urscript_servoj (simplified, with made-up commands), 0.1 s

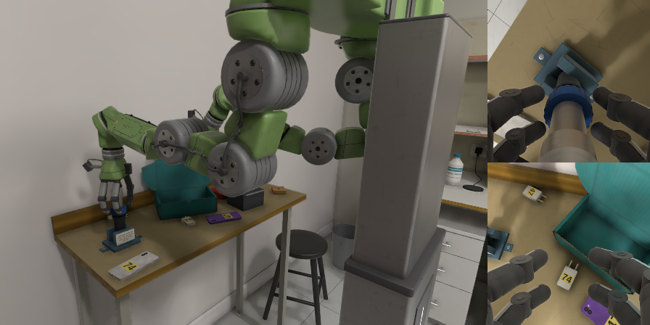R joints -24 -30 96 55 29 -105 131, 554 -14 244, 55 15 -82, 26 -97 0, 35, tips 18 -26 147, 18 25 147, -18 26 147, -18 -25 146. L joints 3 16 71 12 42 -122 167, 606 226 125, 0 0 -100, 62 -79 0, 42, tips 18 28 147, 18 -29 146, -18 -29 146, -18 29 146. Torso joints 735. Base. Camera -245 622 492, 64 -73 -25, -75 -66 2
right: servoj([-0.4120, -0.5189, 1.6829, 0.9612, 0.4975, -1.8400, 2.2804])
right: rq_move(184)
right: set_thumb([0.018, -0.026, 0.147])
right: set_index([0.018, 0.025, 0.147])
right: set_middle([-0.018, 0.026, 0.147])
right: set_ring([-0.018, -0.025, 0.146])
left: servoj([0.0550, 0.2778, 1.2402, 0.2074, 0.7362, -2.1297, 2.9185])
left: rq_move(171)
left: set_thumb([0.018, 0.028, 0.147])
left: set_index([0.018, -0.029, 0.146])
left: set_middle([-0.018, -0.029, 0.146])
left: set_ring([-0.018, 0.029, 0.146])
set_torso([0.735])
set_base([0.000, 0.000, 0.0000])

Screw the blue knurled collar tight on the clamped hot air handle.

right: servoj([-0.4118, -0.5179, 1.6826, 0.9604, 0.4976, -1.8399, 2.2802])
right: rq_move(185)
right: set_thumb([0.018, -0.025, 0.147])
right: set_index([0.018, 0.026, 0.147])
right: set_ring([-0.018, -0.026, 0.146])
left: servoj([0.0554, 0.2799, 1.2479, 0.1923, 0.7317, -2.1222, 2.9750])
left: set_thumb([0.019, 0.029, 0.146])
set_base([0.000, 0.000, 0.0001])
